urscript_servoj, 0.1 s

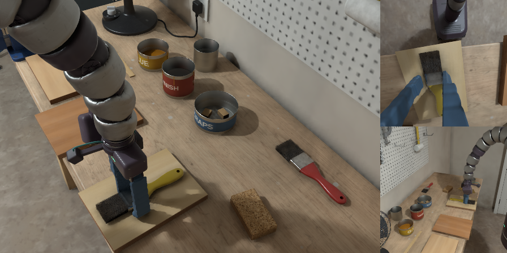R joints 16 15 15 27 -37 10 -9, 458 -189 34, 1 6 -100, -6 100 6, 62. Torso joints 312. Camera 277 -734 806, 39 59 -71, 85 -53 2
servoj([0.2868, 0.2679, 0.2600, 0.4666, -0.6417, 0.1738, -0.1495])
rq_move(119)
set_torso([0.312])

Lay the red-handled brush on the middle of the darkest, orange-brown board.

servoj([0.2664, 0.2505, 0.2667, 0.4617, -0.6365, 0.1960, -0.1551])
rq_move(110)
